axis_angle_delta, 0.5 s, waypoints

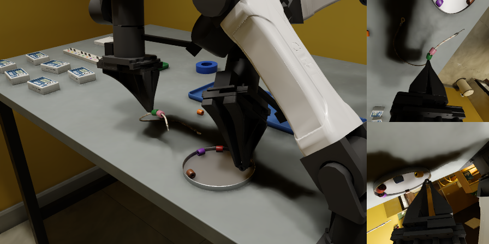R 250 265 31, -28 68 -68, -95 -11 28, 11. L 455 265 72, -6 15 -99, -16 97 16, 0. Camera -32 698 358, 61 -65 -45, -75 -66 -5

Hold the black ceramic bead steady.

right position: 2.1 0.6 3.6; rotation: 0.53 -0.70 0.47 21.8; gripper: 0.9
left position: 0.0 0.0 0.0; rotation: -0.13 -0.30 -0.95 0.1
